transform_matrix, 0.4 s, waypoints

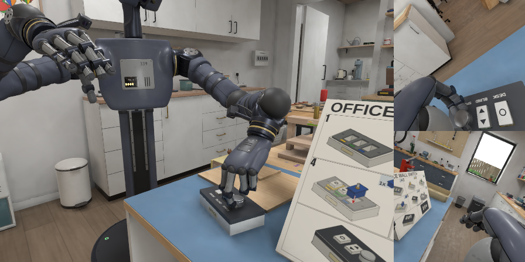R 638 -118 301, 28 43 -86, 86 28 42, 96, tips 15 -12 123, 21 106 124, 4 106 125, -13 107 122, -28 104 102. L 676 139 55, 0 0 -100, -42 91 0, 19, tips 14 -29 124, 24 -62 125, 6 -63 125, -10 -43 56, -22 -41 51. Base. Camera 1099 -92 315, -92 31 -23, 32 95 -2
right matrix: -0.425 0.860 0.283 0.638 0.859 0.285 0.425 -0.118 0.285 0.423 -0.860 0.301; gripper: 0.096; thumb: 0.015 -0.012 0.123; index: 0.021 0.106 0.124; middle: 0.004 0.106 0.125; ring: -0.013 0.107 0.122; little: -0.028 0.104 0.102
left matrix: -0.909 -0.416 -0.001 0.676 -0.416 0.909 -0.001 0.139 0.002 0.000 -1.000 0.055; gripper: 0.019; thumb: 0.014 -0.029 0.124; index: 0.024 -0.062 0.125; middle: 0.006 -0.063 0.125; ring: -0.010 -0.043 0.056; little: -0.022 -0.041 0.051
base: 0.000 0.000 0.000

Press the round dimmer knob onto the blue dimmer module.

right matrix: -0.425 0.860 0.283 0.638 0.859 0.285 0.425 -0.118 0.285 0.424 -0.860 0.301
left matrix: -0.909 -0.416 -0.001 0.676 -0.416 0.909 -0.001 0.139 0.001 0.000 -1.000 0.053; gripper: 0.003; thumb: 0.017 -0.056 0.114; index: 0.022 -0.049 0.121; middle: 0.005 -0.050 0.120; ring: -0.010 -0.043 0.057; little: -0.021 -0.041 0.051
